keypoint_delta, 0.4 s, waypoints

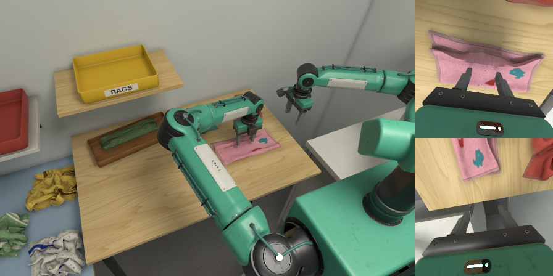R 372 803 851, -1 100 1, -39 -1 92, 68. L 168 878 776, 0 100 -1, 94 0 35, 56. Base. Camera 921, 0 74 67, 100 -1 0

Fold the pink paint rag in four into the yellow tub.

R503499501500499501500499501 L500518499501501501501501501 B500500500
